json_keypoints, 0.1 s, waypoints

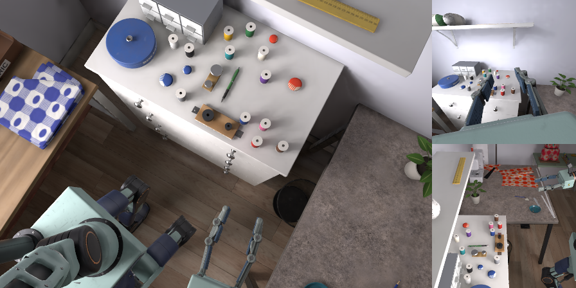R 322 -234 1174, 94 31 -17, 34 -91 23, 59. Camera 319 -174 1851, 14 12 -98, 64 -77 0
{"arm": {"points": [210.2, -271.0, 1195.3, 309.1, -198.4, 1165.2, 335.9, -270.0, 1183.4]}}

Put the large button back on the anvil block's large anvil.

{"arm": {"points": [228.0, -253.6, 1185.1, 328.7, -184.9, 1158.6, 352.1, -246.3, 1175.1]}}
